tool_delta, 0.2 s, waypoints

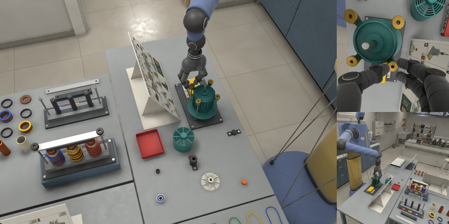R 110 1154 940, 0 100 0, -95 0 -32, 13, tips 0 -18 176, 15 17 178, -15 17 178. Base. Camera 1357, 0 83 56, 100 0 0

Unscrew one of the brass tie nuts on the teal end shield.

R501500501500500543501t500500500i500500500m500500500
